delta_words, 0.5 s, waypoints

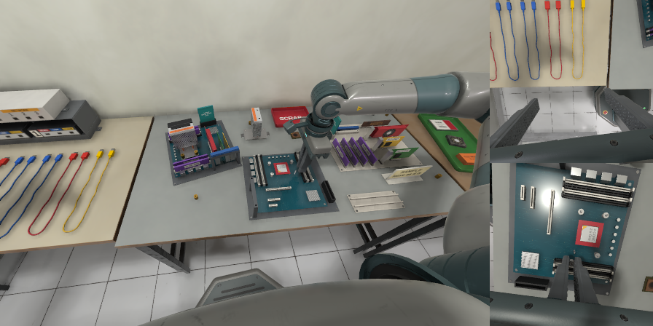R 196 505 380, 1 100 0, -10 0 100, 10. L -555 257 191, 0 100 0, 97 0 23, 128. Base. Head -12 52. Camera 563, 0 79 62, 100 0 0

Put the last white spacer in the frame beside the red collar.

R left 15 down 5 away 3 ccw 1 close 10 L right 1 tipaway 0 B500500500
